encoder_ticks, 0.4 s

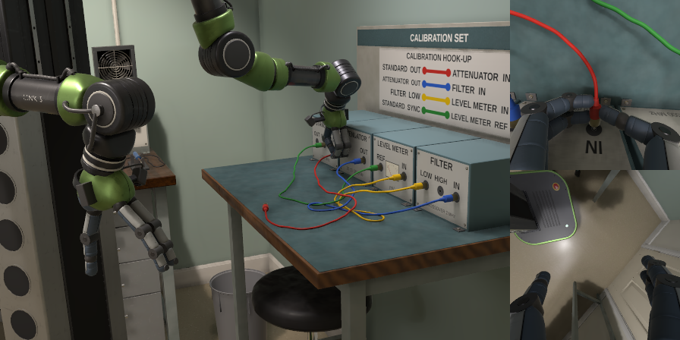R joints 5 -35 120 0 -112 0, 216 -231 928, 22 -2 -97, 97 -9 23, 126, tips 0 -75 146, 12 74 147, -12 74 147. L joints 53 12 71 -40 -74 -95, 313 638 892, 3 2 -100, -63 78 0, 6, tips 0 12 125, 12 -9 130, -12 -12 129. Torso joints 816. Base. Camera 707 -903 1257, -37 90 -24, 93 37 -5
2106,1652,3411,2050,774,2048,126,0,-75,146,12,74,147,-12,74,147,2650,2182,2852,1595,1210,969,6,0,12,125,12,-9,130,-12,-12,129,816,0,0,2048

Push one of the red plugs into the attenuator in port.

2101,1654,3410,2051,773,2053,126,0,-75,146,12,74,147,-12,74,147,2643,2228,2787,1588,1219,989,0,0,2,119,12,2,124,-12,-1,123,816,0,0,2048
